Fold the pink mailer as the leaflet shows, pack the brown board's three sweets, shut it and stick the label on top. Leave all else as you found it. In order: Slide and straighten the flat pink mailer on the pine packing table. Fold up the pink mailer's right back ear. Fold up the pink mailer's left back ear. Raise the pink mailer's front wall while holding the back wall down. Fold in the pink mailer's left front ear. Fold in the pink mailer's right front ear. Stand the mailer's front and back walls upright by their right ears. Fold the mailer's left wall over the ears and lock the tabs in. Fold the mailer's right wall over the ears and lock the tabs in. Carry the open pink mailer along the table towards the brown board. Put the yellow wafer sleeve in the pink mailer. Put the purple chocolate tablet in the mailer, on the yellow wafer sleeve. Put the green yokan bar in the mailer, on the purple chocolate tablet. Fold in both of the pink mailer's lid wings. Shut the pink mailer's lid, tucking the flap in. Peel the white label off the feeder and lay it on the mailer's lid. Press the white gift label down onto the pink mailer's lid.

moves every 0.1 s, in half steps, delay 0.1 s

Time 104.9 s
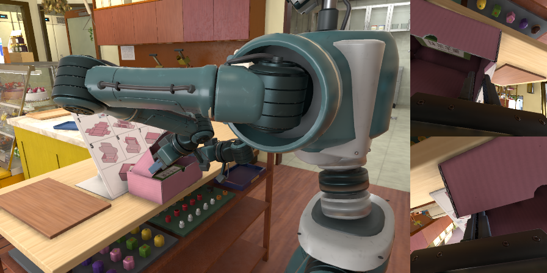C517 R482587481422521559439492421002e558556513 L461585439437566540452508413018e448516368

L526456465494510499500
L493462450478534497500e498436407
L458472444464554495540e507420357
L449474448462560493540e525428356
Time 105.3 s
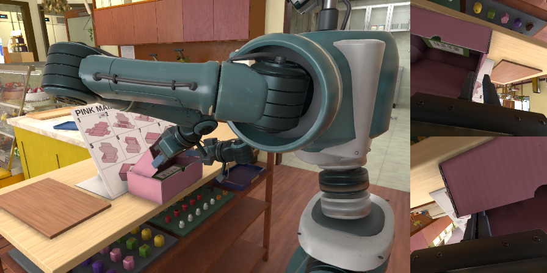C517 R482587481422521558439493421002e558556513 L463578432442570542442502419018e448508359

L453470458464558492540
L461456482465558494540
L470444507465558494540
L479438526464558495539
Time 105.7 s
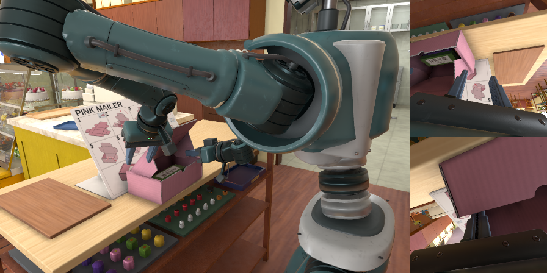C517 R482587481422521559439493421002e558556513 L453570424466584542413488453049e454494334

L487438540464560495500e499476546
L496444548462562493500e489494568
L510460557458566491500
L527474570458568491500
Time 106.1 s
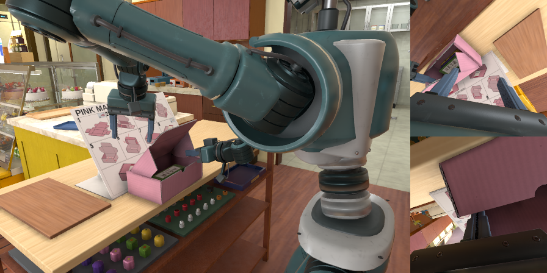C517 R482587481422521559439493421002e558556513 L450557432486595528401486499085e455486343

L541494574460566493500
L544506572466558495500
L544510572480534497500e523506608
L543516560e522504573
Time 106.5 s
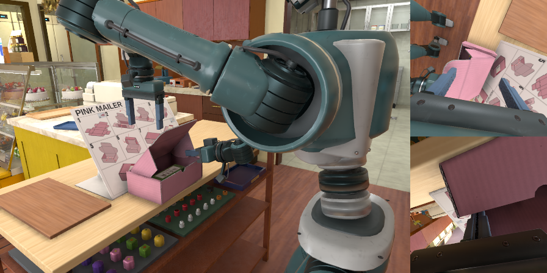C517 R482587481422521558439493421002e558556513 L457554447500600502412499548088e456487372

L540532523e507508530
L534548492e496510501
L524556485500500497500e490518497
L514560489497500492500e489530506
